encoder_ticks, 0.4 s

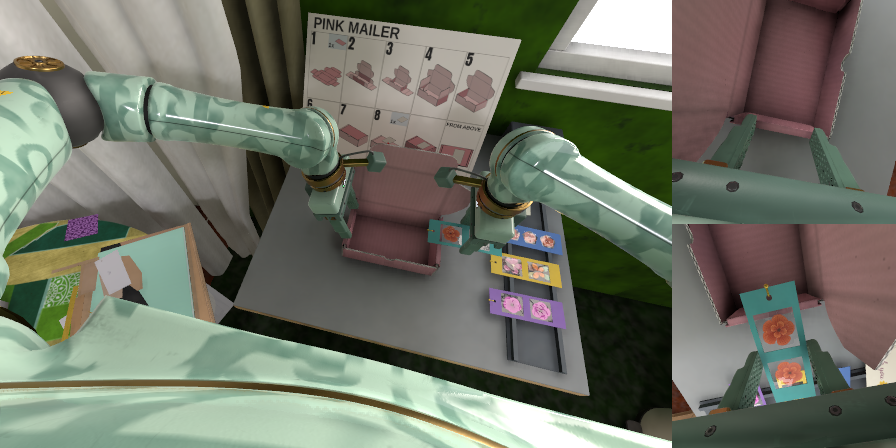R joints 59 38 -70 110 98 -116 13, 418 -165 891, 5 -1 -100, 100 1 5, 50. L joints 79 33 -100 104 96 -66 0, 412 59 875, -1 -33 -94, -100 0 1, 60. Torso joints 356. Base. Camera 115 15 1376, 48 11 -87, 23 -97 0
2714,2485,1252,3304,3159,726,2200,50,2952,2423,906,3234,3140,1292,2053,60,356,0,0,2048

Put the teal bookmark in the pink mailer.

2744,2279,1183,3184,3120,716,2300,46,2932,2416,903,3214,3122,1306,2041,60,355,0,0,2048
